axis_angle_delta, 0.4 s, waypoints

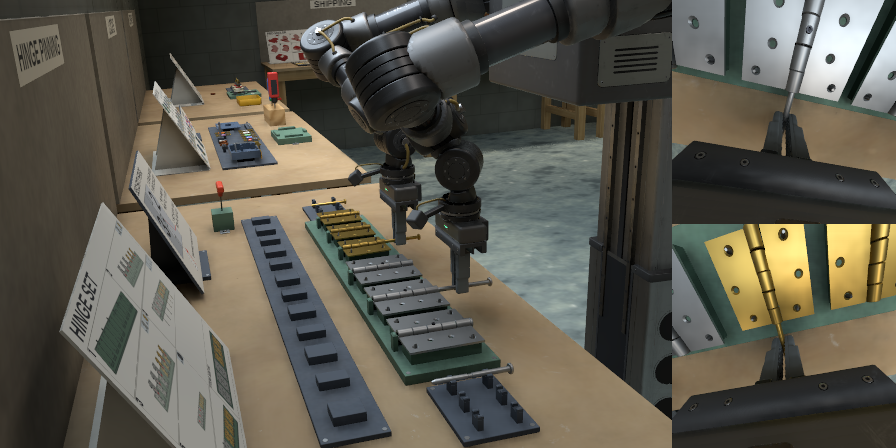R 321 -174 37, 0 0 -100, 6 -100 0, 5. L 284 88 36, 0 0 -100, 6 -100 0, 7. Base. Camera 652 1135 514, -14 -94 -31, -98 17 -6

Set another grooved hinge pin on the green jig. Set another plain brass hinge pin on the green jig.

right position: 1.7 0.1 0.0; rotation: 0.48 0.50 0.72 0.3; gripper: 0.0
left position: 2.6 0.2 0.1; rotation: 0.73 -0.49 0.47 0.5; gripper: 0.0
base: 0.0 0.0 0.0
